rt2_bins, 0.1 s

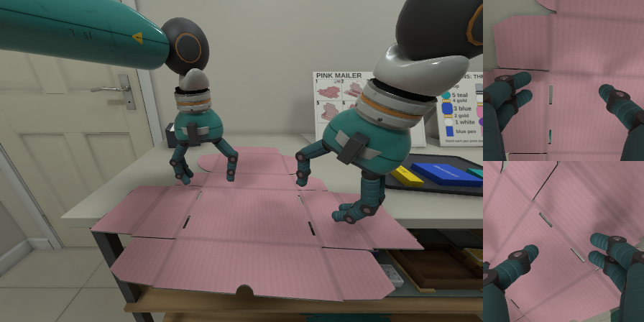R 438 -136 880, 33 11 -94, -68 -66 -32, 59, tips 0 -38 146, 12 38 147, -12 37 147. L 531 75 862, 13 -4 -99, -6 -100 3, 78, tips 0 50 146, 12 -45 147, -12 -45 147. Base. Head 0 25. Camera 200 0 1051, 91 0 -42, 0 -100 0

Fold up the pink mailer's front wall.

0 118 134 128 136 130 109 134 128 128 128 128 128 128 128 128 128 124 122 128 129 132 127 113 128 131 128 128 131 128 128 131 128 128 128 128 128 128
